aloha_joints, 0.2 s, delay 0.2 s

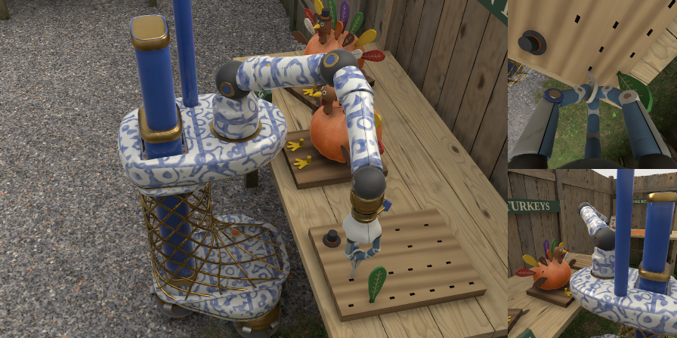R joints 37 62 -58 78 56 68 -11, 271 -519 144, 4 0 -100, 0 -100 0, 1, tips 0 -10 145, 5 6 143, -6 5 143. Torso joints 516. Base. Camera -174 -1303 1230, 16 72 -68, 98 -21 0
[0.646, 1.088, -1.008, 1.370, 0.979, 1.194, -0.189, 0.01, 0.000, -0.010, 0.145, 0.005, 0.006, 0.143, -0.006, 0.005, 0.143, 0.516, 0.000, 0.000, 0.000]

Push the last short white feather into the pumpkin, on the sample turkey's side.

[0.641, 1.075, -1.025, 1.362, 0.970, 1.220, -0.182, 0.13, 0.000, 0.013, 0.130, -0.017, -0.009, 0.124, 0.017, -0.010, 0.123, 0.516, 0.000, 0.000, 0.000]
